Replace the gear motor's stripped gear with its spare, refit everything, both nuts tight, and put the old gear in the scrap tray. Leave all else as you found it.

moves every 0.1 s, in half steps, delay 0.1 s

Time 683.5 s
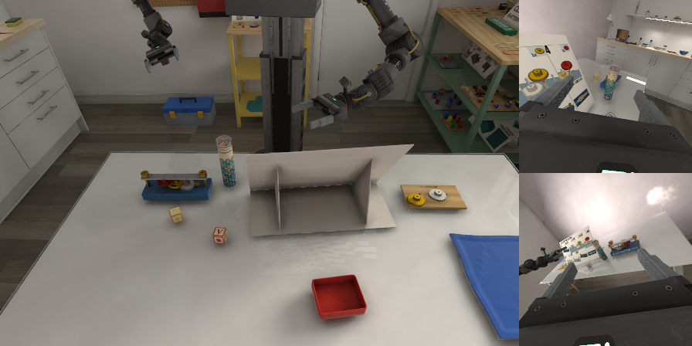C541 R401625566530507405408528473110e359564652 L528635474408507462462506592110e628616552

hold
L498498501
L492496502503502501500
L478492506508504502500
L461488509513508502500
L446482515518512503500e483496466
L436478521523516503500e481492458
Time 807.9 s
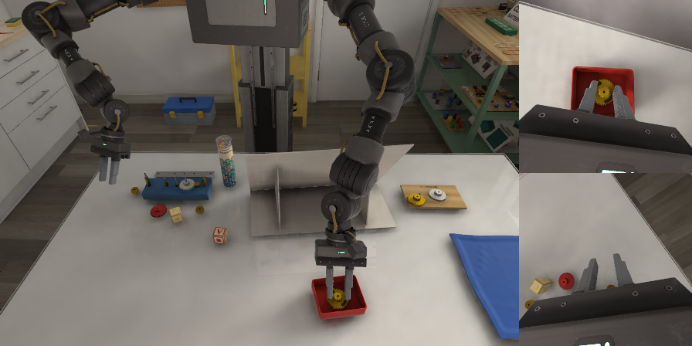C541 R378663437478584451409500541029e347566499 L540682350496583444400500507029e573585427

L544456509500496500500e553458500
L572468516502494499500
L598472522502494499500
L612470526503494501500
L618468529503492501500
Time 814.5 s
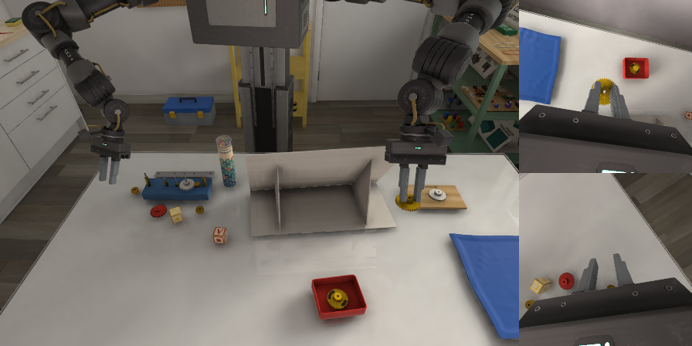C541 R378663437478584451409500541029e347566499 L575631378493586449401499513018e625552451

L378454521501524502500e455476450
L377460531499524503500
L379468537498522501500
L379470542498522501500
L380470544498522501500
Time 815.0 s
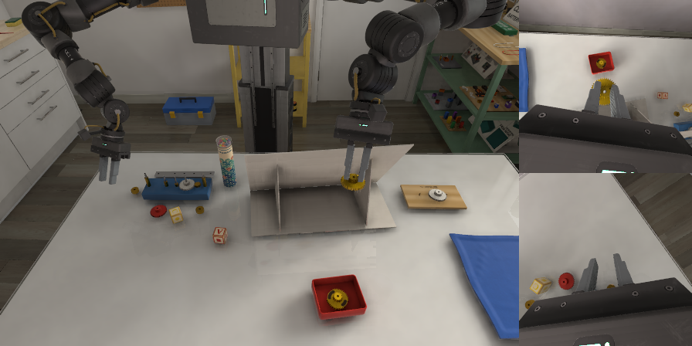C541 R378663437478584451409500541029e347566499 L544620384482585451405499532018e613547439

L378472545499522503500e423480447
L380472544498522501500e413474449
L383472544498522501500e411474454
L381472545497522502500e403478456
L379476546497522502500e396480460
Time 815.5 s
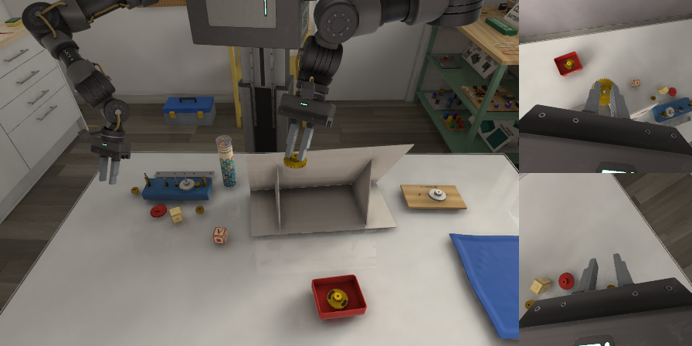C541 R378663437478584451409500541029e347567499 L513613396472584454414499550018e592542426

L379484546497522502500e393486467
L380494548498524501500e390490473
L379508551498524501500
L384524551500522500500
L391542551501520497500
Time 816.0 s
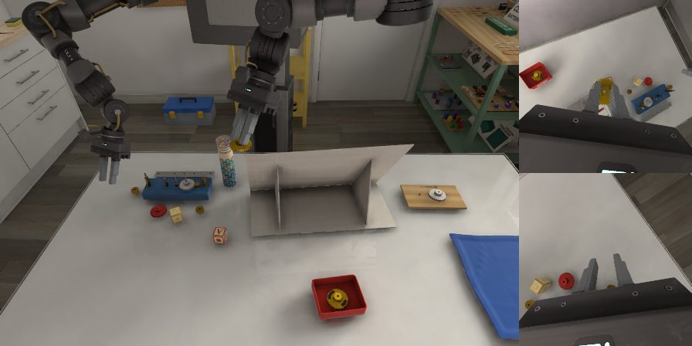C541 R378663437478584451409500541029e347566499 L482610408463583458426500567018e564539418

L400560551502520496500
L407572551502520496500
L413578553503518498500
L419582556503516498500
L421586559502516499500e421566523
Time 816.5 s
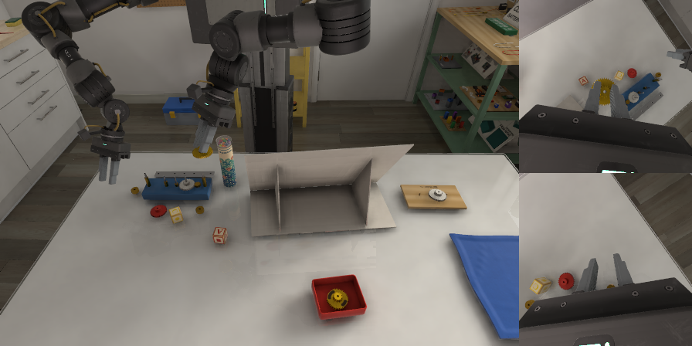C541 R378663437478584451409500541029e347566499 L456625421459585467438501579018e538551418

L423586563502516499500e425566527
L427584562500514500500e432566530
L431584565501514502500e436568537
L432586567501514502500
L437582566500512500500
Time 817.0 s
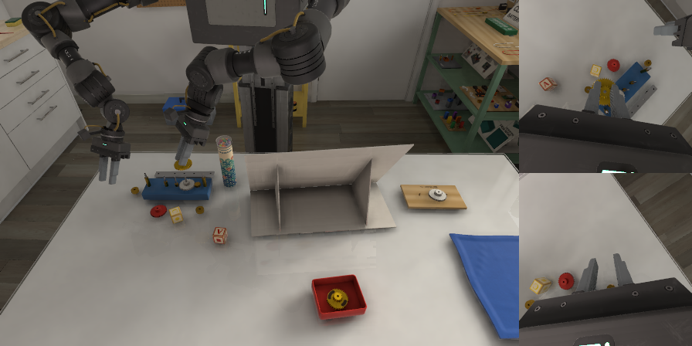C541 R378663437478584451409500541029e347566499 L437647437456586474449500586018e519568425

L444572560498510501500
L455560546498508501500
L474546527
L490532510501502502500
L501518502
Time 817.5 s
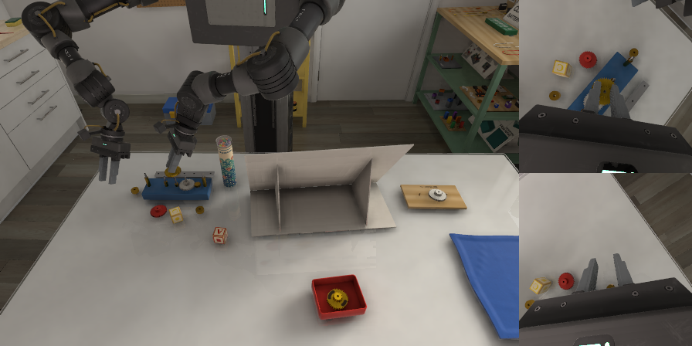C541 R378663437478584451409500541029e347566499 L423664451454586477456500590018e507581436

hold
hold
hold
hold
L500500500500504500500
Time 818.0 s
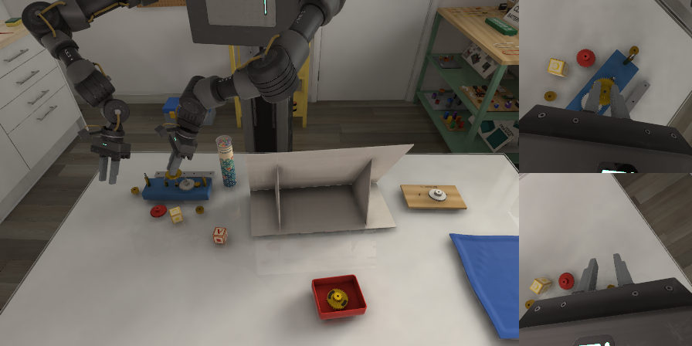C541 R378663437478584451409500541029e347566499 L423667451453586478457500590018e507583436

L502500499500508500500
L502504499500508500500
L500508500500506500500
L500512500
L500512500
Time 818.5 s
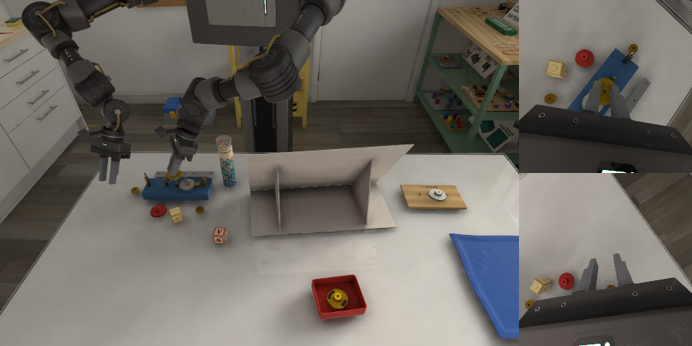C541 R378663437478584451409500541029e347566499 L423668451452586480461500592018e508582435

L501512502
L501514502
L500514500
L500512500
L500512500
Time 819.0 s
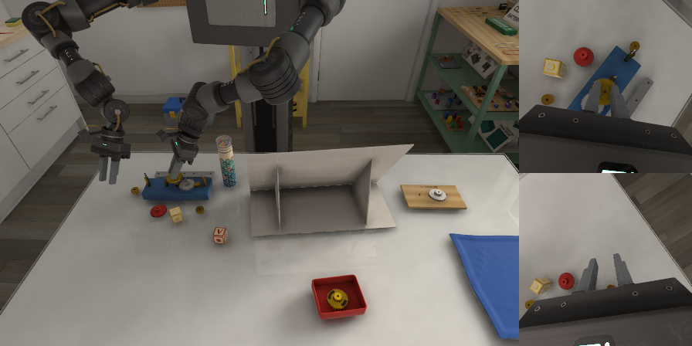C541 R378663437478584451409500541029e347566499 L423671451452586480461500592018e508584436

L500510500
L500510500
L500512500
L500512500
L500512500
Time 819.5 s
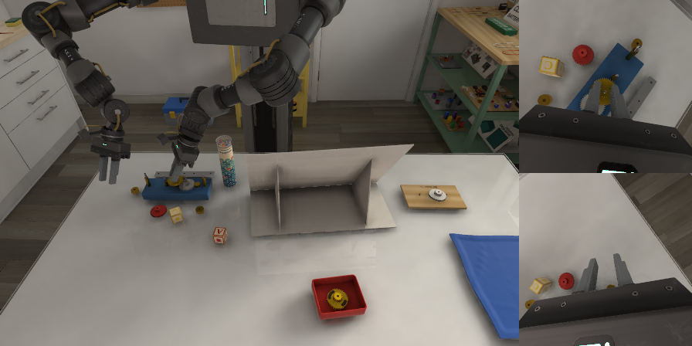C541 R378663437478584451409500541029e347566499 L423674451452586480461500592018e508586437

L500512500
L500510500
L500506500
hold
hold
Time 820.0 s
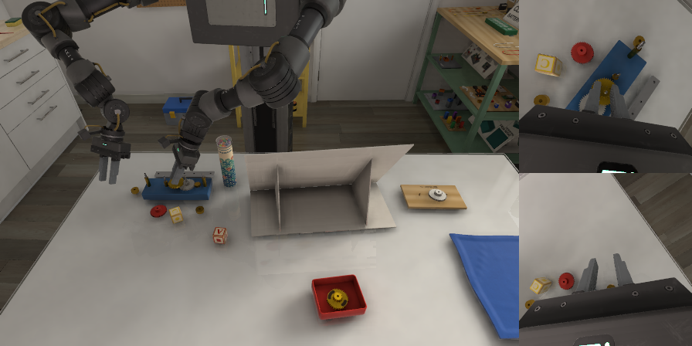C541 R378663437478584451409500541029e347566499 L423676451452586480461500592018e508588438

L500500500500500500514
L500500500500500500511
hold
hold
hold
hold
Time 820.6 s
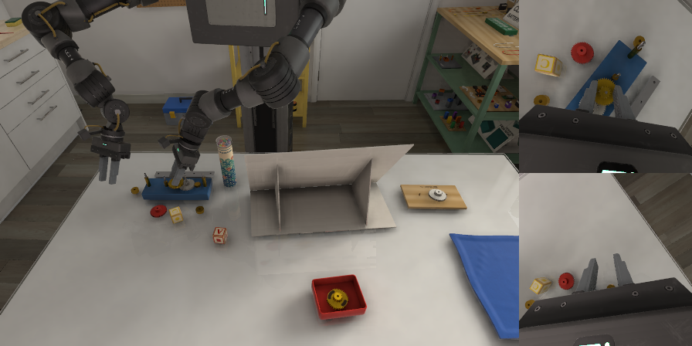C541 R378663437478584451409500541029e347566499 L423676451452586480461500592029e508588438

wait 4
R506500499500498500500 L500494500
R516502495 L500482500
R532504491500494500500 L502462499500498500500
R554508485500490500500 L503440498500496500500
R578512478502484499500e538514453 L518426487500492500500
R595516473502482499500e549518442 L540424470498486501500
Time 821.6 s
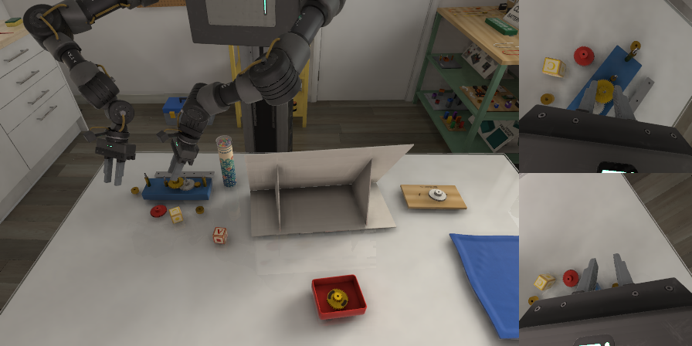C541 R384664436480584450407500537029e350568495 L424669451452586480460500592029e508584436

R605520470502480499500e556520438 L564422454499482503500
R606526471502478499500 L578420446499480503500
R588536477502478499500 L583418441499478503500e563438457
R561550486502480499500 L582418439498478501500
R531550494502486499500 L582418442498478501500
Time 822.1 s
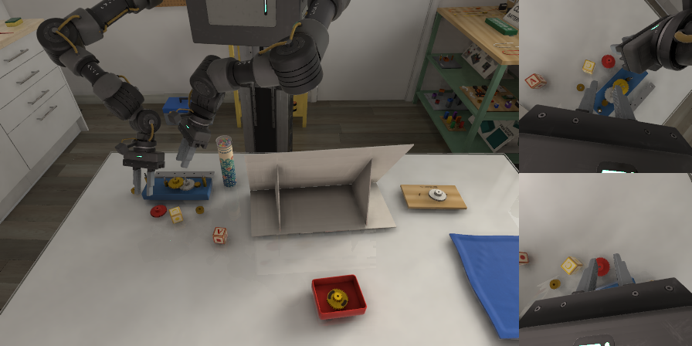C541 R409671428490585448402500520029e364574481 L439649440454584472447499585029e521571425

R512540497502490499500 L583418441498478501500
R504522500500494500500 L583418441498478501500
R500508500 L585418440498478501500
L587418439498476501500e565404485
L585418440498476501500e566390494
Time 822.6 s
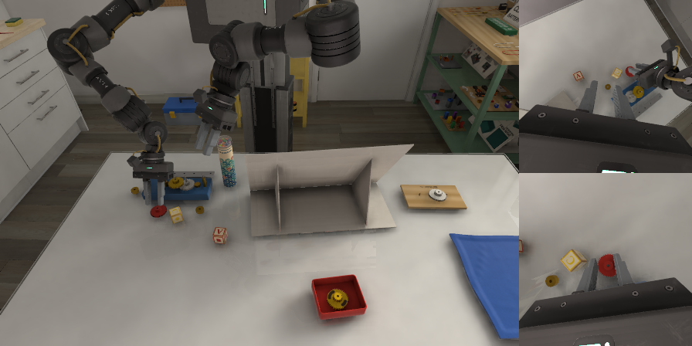C541 R413679427494586449401500512029e368579480 L460627424459583462432499573029e539554418

L583418443497478499500e570400501
L579422445497480499500e572402509
L570436453498482501500e561422514
L558450460498484501500
L538476474500488500500
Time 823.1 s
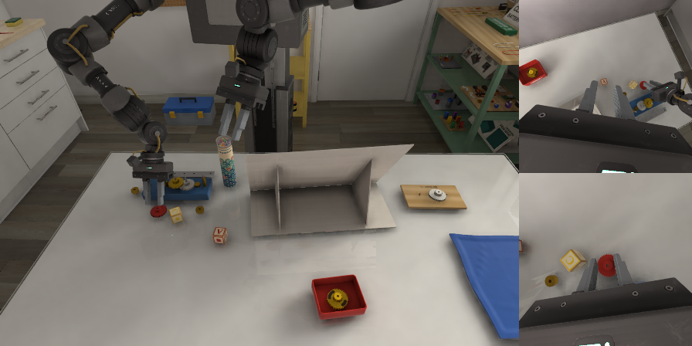C541 R413679427494585448401500512029e367579480 L481607410466581453419500559029e556529418

L521500484500490500500
L509514492
hold
L500502500
hold
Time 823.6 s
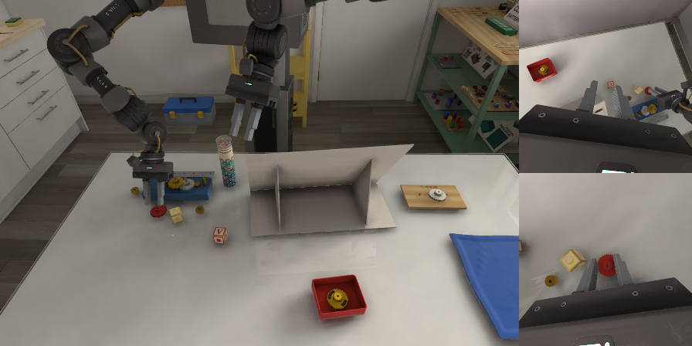C541 R413679427494585448401500512029e367579480 L486606406469581451415500553029e561528419

hold
R501506502
R501514502 L500500500500498500500
R502526503
R501530502
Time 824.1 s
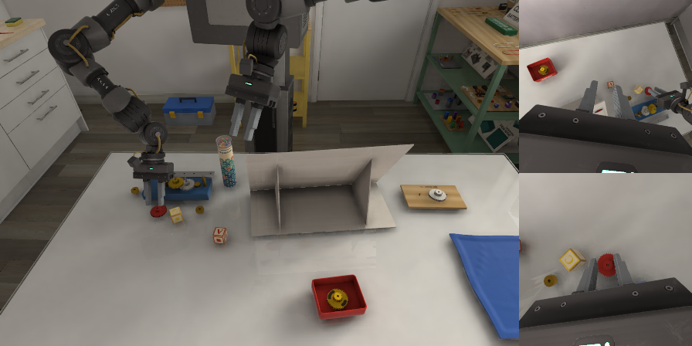C541 R413681428494586449401500512029e368580480 L487606406469581450415500553029e561528419

R501528502
R500518500
R501510502
R500502500
hold
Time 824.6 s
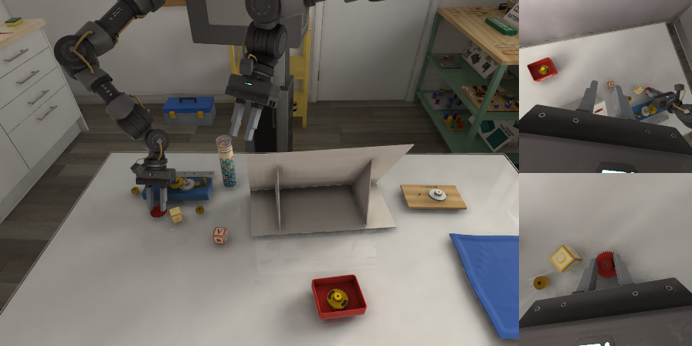C541 R413686428494585448401500512029e369584481 L487606406469581450415500553029e561528419

R500498500500500500486
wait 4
R500500500500500500496
hold
hold
R500492500
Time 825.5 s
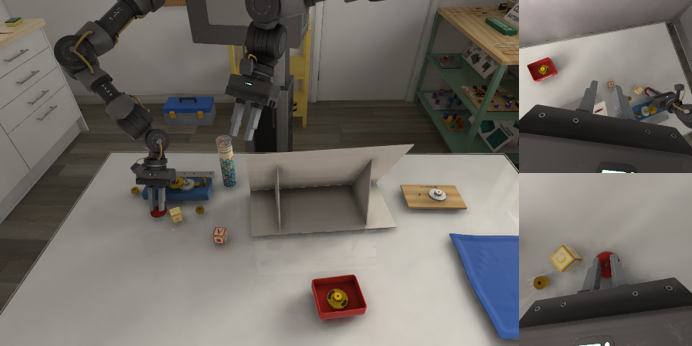C541 R413686428494585449401500512018e369584481 L487606406469581450415500553029e561528419

R500480500
R500460504
R502446515e481464499
R506434538
R509428560
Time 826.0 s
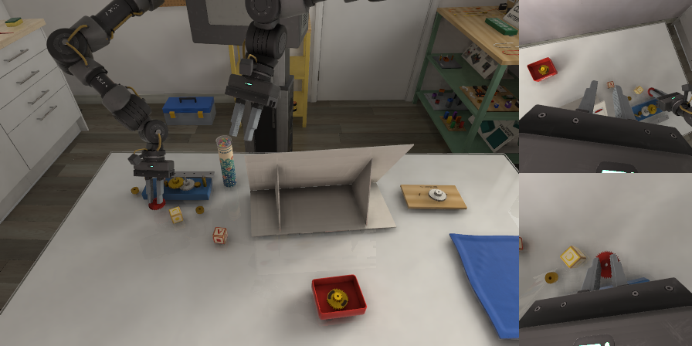C541 R413677430494585448401500512018e367579481 L486606406469581450415500553029e561528419

R510428573
R510436573502498499500e481468506
R510452561
R507472549 L500500500
R505500532
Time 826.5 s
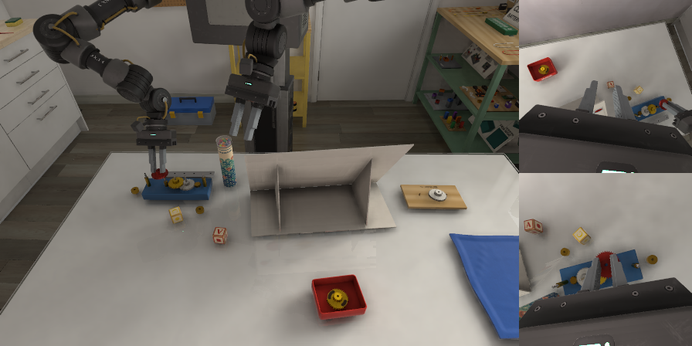C541 R416662447495586449401501511018e361571483 L486606406469581450415500553029e561528419

R502524520
R501530509
R499524503
R500512500
hold
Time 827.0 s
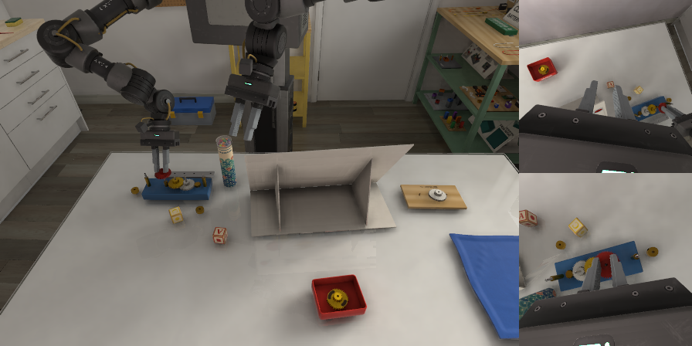C541 R416666450495586449401500511018e360575485 L486606406469581450415500553029e560528419

hold
hold
hold
R500502500
R500506500
R501510502
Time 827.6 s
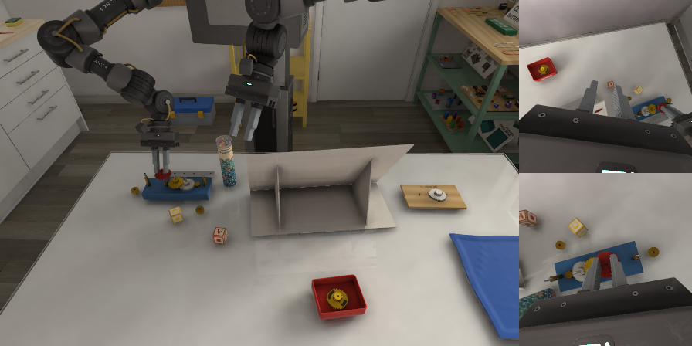C541 R416667450495586449401500511018e360575485 L486606406469581450415500553029e560528419

R501510502
R501510502
R500510500
R500514500500500500500
R500514500
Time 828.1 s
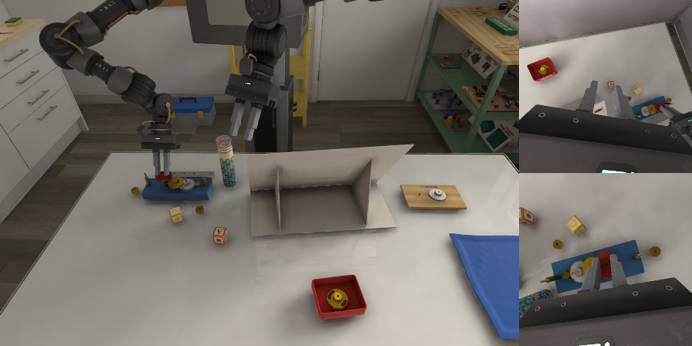C541 R416669450495586449401500511018e360577486 L486606406469581450415500553029e560528419

R500510500
R501510502
R501510502
R500510500
R500510500
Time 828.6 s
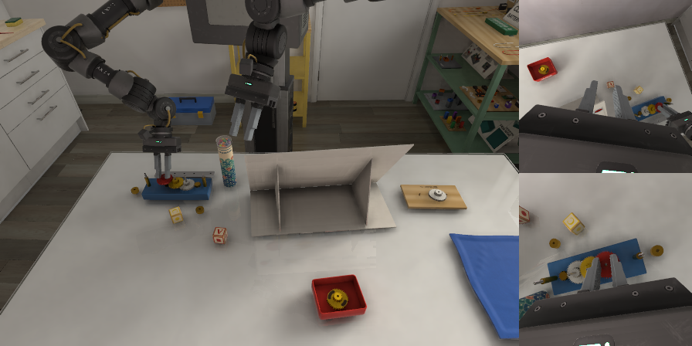C541 R416672450494586449401500511018e360579487 L486606406469581450415500553029e560528419

R500508500
R500506500
hold
hold
R501502502500500500515
R501502502500500500511
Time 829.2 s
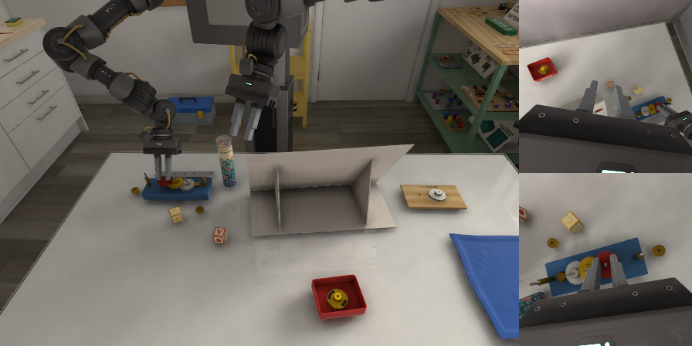C541 R416674450494586449401500511018e360580488 L486606406469581450415500553029e560528419

hold
hold
hold
hold
R500496500
R500486500
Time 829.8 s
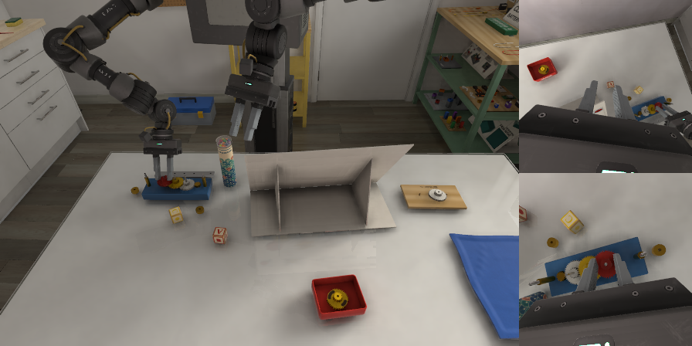C541 R416674450494586449401500511029e360581488 L486606406469581450415500553029e560528419

R500474500502504499500e502482487
R502464503506518490500e507476480
R505462509511534480506
R510482526520554470500
R518504543526572464500
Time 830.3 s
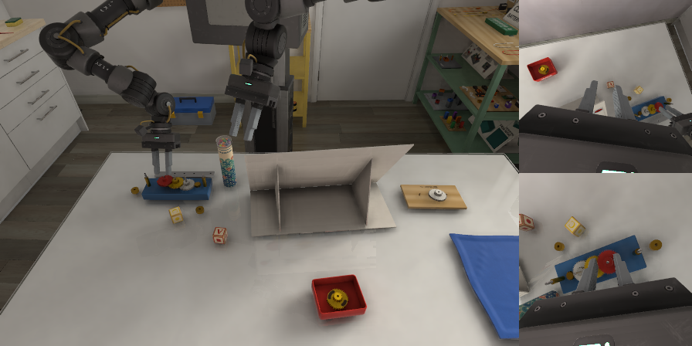C541 R417668451495588452403507523029e361576485 L486606406469581450415500553029e560528419

R522526559528584465500
R525534564530590469500e533524481
R527538567533592474500e532526484
R528538565533592477500e527530494
R522538554529586483500
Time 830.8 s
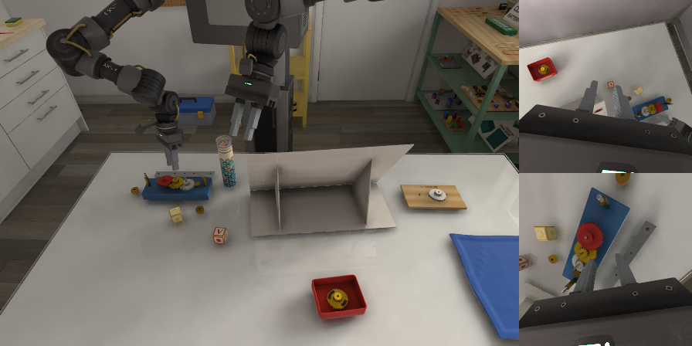C541 R422673465497598478447517583035e367581481 L486606406469581450415500553029e560528419

R516536539526574490500
R507528521519552496500
R503520510512532497500
R502510503506516499500
hold
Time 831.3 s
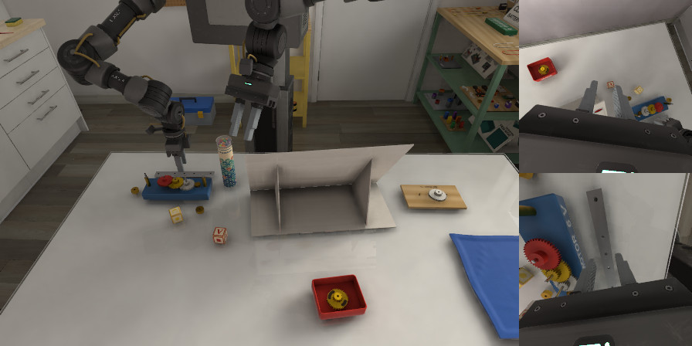C541 R426681474500600499501501600035e371588482 L486606406469581450415500553029e560528419

hold
R500500500
hold
R500504500
R500510500
R500518500
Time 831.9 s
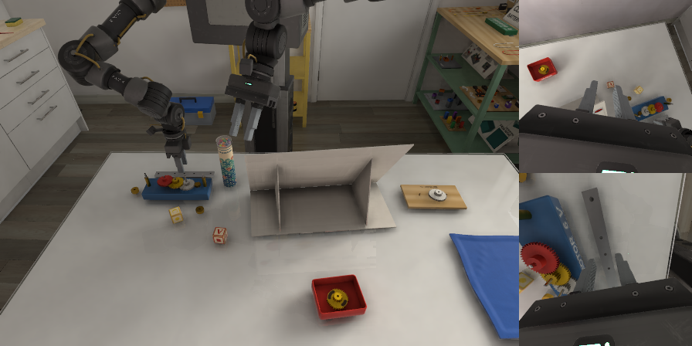C541 R426682474500600500504500600035e371588482 L486606406469581450415500553029e560528419

R500528500
R498532501
R500528500
R500516500
R500506500
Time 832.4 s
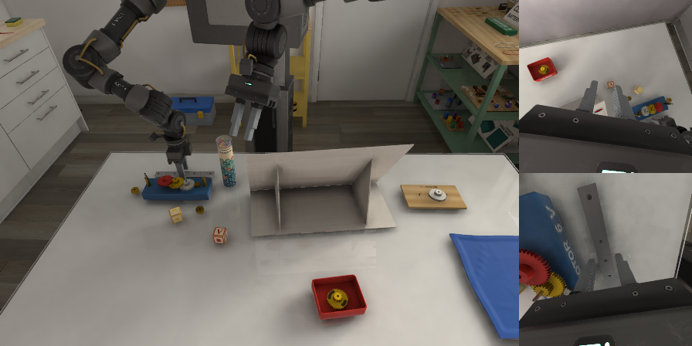C541 R426688474500600500504500600035e372592484 L486606406469581450415500553029e560528419

hold
hold
R500500500500500500483
hold
hold
hold
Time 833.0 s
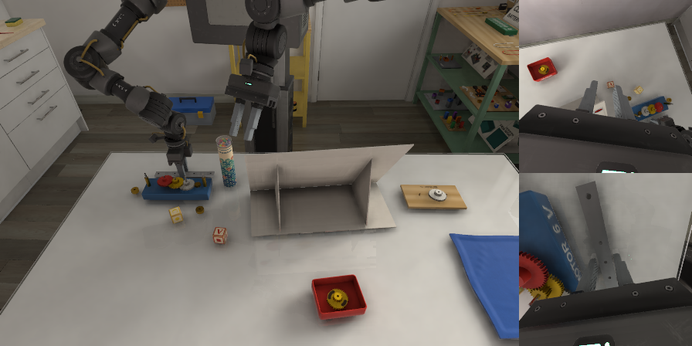C541 R426689474500600500504500600024e372593484 L486606406469581450415500553029e560528419

hold
R500500500500500500493
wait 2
R500488500
R501472497
R501450481500500500504
R500434463500500500500e498450469
R499420438e504432459
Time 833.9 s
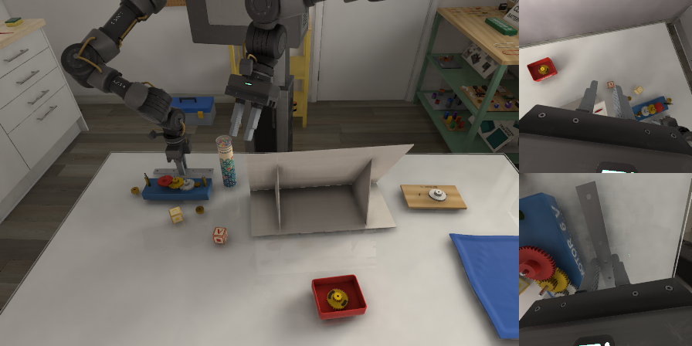C541 R426684473500600500504500600024e371590483 L486606406469581450415500553029e560528419

R499416422e510412448
R499424422e513416454
R499440434e512438468
R499468454e509468483
R497494471
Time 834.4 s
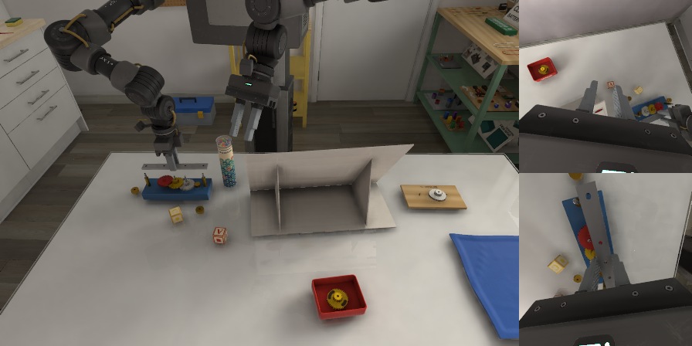C541 R426665455500600500504500600024e373571472 L487606406469581450415500553029e560528419

R499514487
R499520494
R500516500
hold
hold
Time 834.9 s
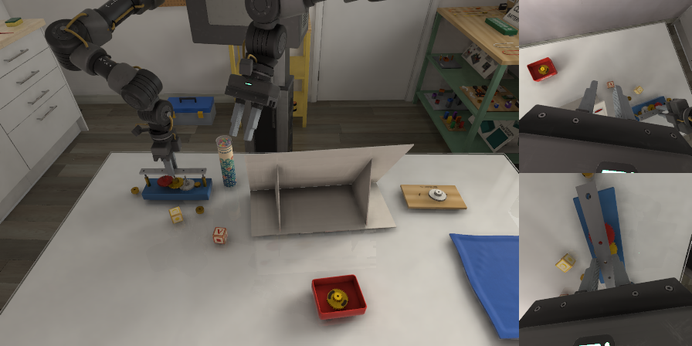C541 R425667451500600500504500600024e375572471 L486606406469581450415500553029e560528419

hold
hold
R500502500
R499506498500502500500
R500508500
R500510500
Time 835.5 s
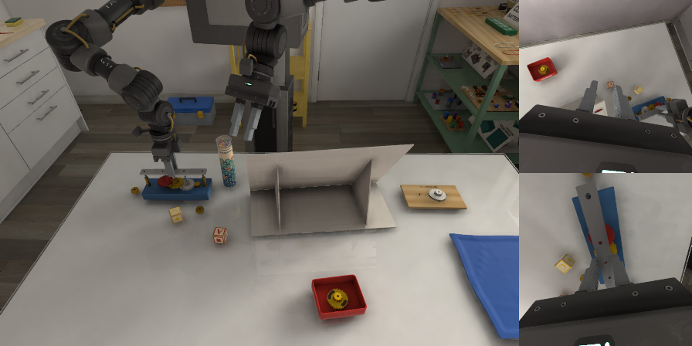C541 R425668451500600500505500600024e375572472 L486606406469581450415500553029e560528419

R500510500
R500512500
R500512500
R500512500
R500510500
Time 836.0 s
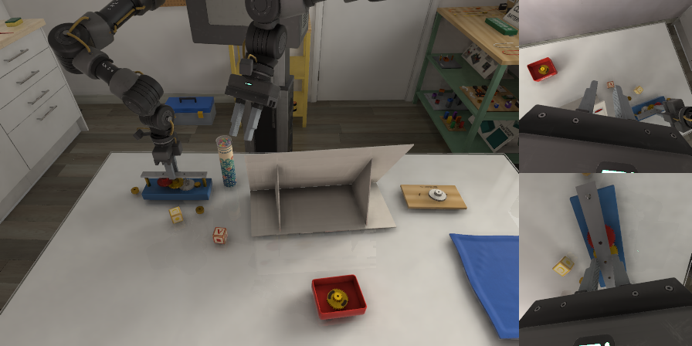C541 R425671451500600500505500600024e375574472 L486606406469581450415500553029e560528419

R500508500
R500506500
hold
hold
R500502500500500500514
R500502500500500500511
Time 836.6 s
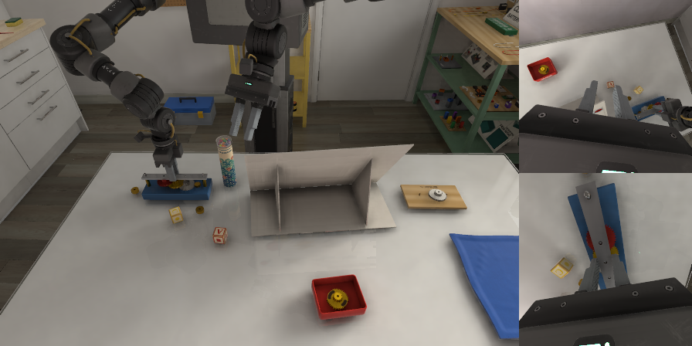C541 R425672451500600500505500600024e375576472 L486606406469581450415500553029e560528419

hold
hold
hold
hold
R500492500
R500480500
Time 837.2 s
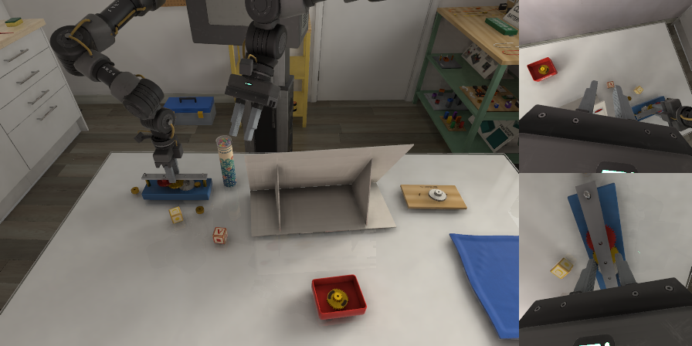C541 R425673451500600500505500600035e375576472 L486606406469581450415500553029e560528419

R502466496
R510456490500498500500
R524468474500494500500
R543498455500494500500
R563526436500494500500
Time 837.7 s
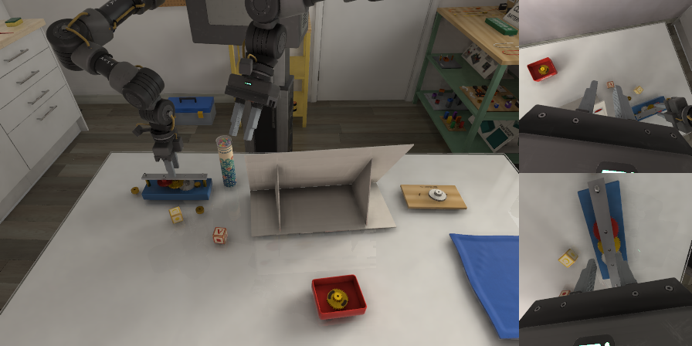C541 R428665448500600500502500600035e376571470 L486606406469581450415500553029e560528419

R575542422500494500500e601520456
R574550420500492500500
R562554432500492500500
R543552455
R520542479498496501500
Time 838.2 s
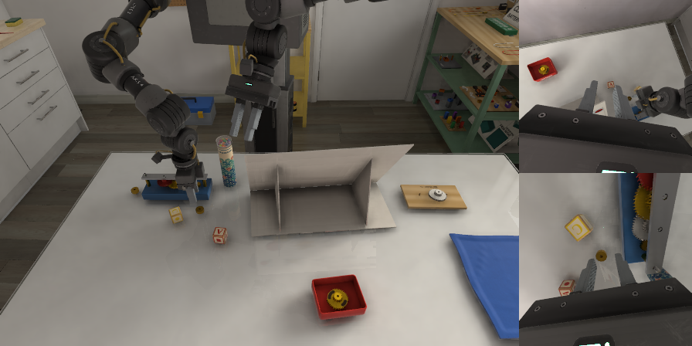C541 R445677430500600501497499600035e400577461 L487606406469581450415500552029e560528419

R505528493
hold
R500502500
hold
hold
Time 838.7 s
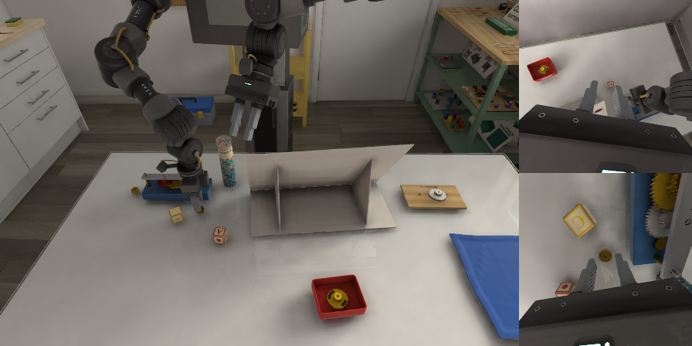C541 R447682428500600500495500600035e407580460 L486606406469581450415500553029e560528419

R500506500499502498500
R497514499499506498500
R497524499500506500500
R500530500500506500500
R503528501
